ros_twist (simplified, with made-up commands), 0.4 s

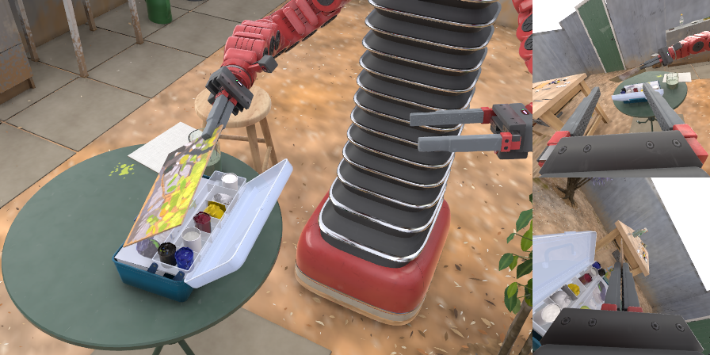R 701 -169 245, 95 27 -15, 28 -59 76, 2. L 665 164 345, 38 -91 -14, -91 -35 -23, 80. Camera 1256 245 741, -66 -37 -65, -49 87 0

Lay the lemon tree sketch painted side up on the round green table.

right_twist: {linear: {x: 0.053, y: -0.204, z: -0.035}, angular: {x: -0.54, y: 0.01, z: 0.21}}
right_gripper: {position: 0.000}
left_twist: {linear: {x: 0.000, y: -0.001, z: 0.000}, angular: {x: 0.00, y: 0.00, z: 0.00}}
left_gripper: {position: 0.080}
